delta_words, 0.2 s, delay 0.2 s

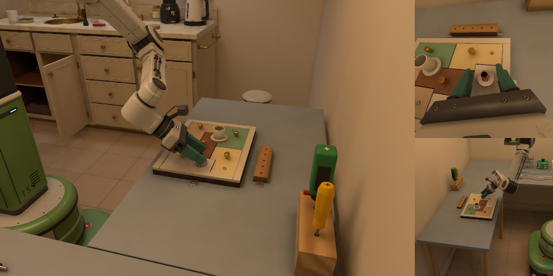R -22 501 812, 76 64 0, 0 0 -100, 54. Base. Camera 560, 0 48 88, 100 0 0

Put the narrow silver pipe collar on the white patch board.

R right 6 up 92 tipleft 8 B500500500
